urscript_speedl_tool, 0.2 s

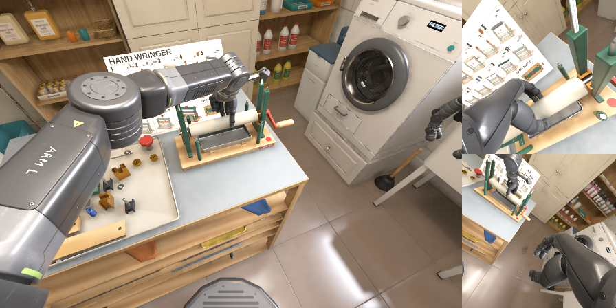R 394 279 256, 0 100 0, -34 0 94, 32, tips 15 23 124, 23 70 125, 6 71 126, -10 40 66, -22 39 60. L -9 484 555, 5 98 -19, 34 -19 -92, 44, tips 15 -17 125, 23 -76 126, 6 -76 126, -10 -43 56, -22 -41 51. Base. Head 0 50. Camera 1440, 0 77 64, 100 0 0

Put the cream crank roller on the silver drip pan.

speedl(in_tool([0.000, 0.000, 0.000, 0.00, 0.00, 0.00]), a=5) # right
rq_move(169) # right
set_thumb([0.000, 0.000, 0.000]) # right
set_index([0.000, 0.000, 0.000]) # right
set_middle([0.000, 0.000, 0.000]) # right
set_ring([0.000, 0.000, 0.000]) # right
set_little([0.000, 0.000, 0.000]) # right
speedl(in_tool([0.000, 0.000, 0.000, 0.00, 0.00, 0.00]), a=5) # left
rq_move(110) # left
set_thumb([0.000, 0.027, 0.000]) # left
set_index([0.000, -0.017, 0.000]) # left
set_middle([0.000, -0.012, 0.000]) # left
set_ring([0.001, 0.011, 0.021]) # left
set_little([-0.003, 0.003, 0.011]) # left
set_base([0.000, 0.000, 0.00])
set_head([0.00, 0.00])
